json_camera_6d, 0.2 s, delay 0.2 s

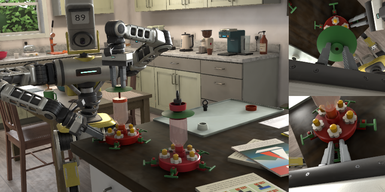R -174 155 1405, 84 49 23, 14 21 -97, 15. L -98 -45 1370, 4 97 22, -86 -8 51, 31. Base. Camera 486, -5 -97 -22
{"right": {"position": [-0.174, 0.155, 1.405], "rotation": [0.525, -0.845, -0.106, 0.143, 0.210, -0.967], "gripper": 0.015}, "left": {"position": [-0.098, -0.045, 1.370], "rotation": [-0.511, 0.212, -0.833, -0.858, -0.077, 0.507], "gripper": 0.031}, "base": [0.000, 0.000, 0.000]}

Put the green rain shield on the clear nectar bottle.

{"right": {"position": [-0.173, 0.155, 1.405], "rotation": [0.525, -0.845, -0.106, 0.143, 0.211, -0.967], "gripper": 0.000}, "left": {"position": [-0.097, -0.025, 1.376], "rotation": [-0.509, 0.213, -0.834, -0.860, -0.077, 0.505], "gripper": 0.025}, "base": [0.000, 0.000, 0.000]}
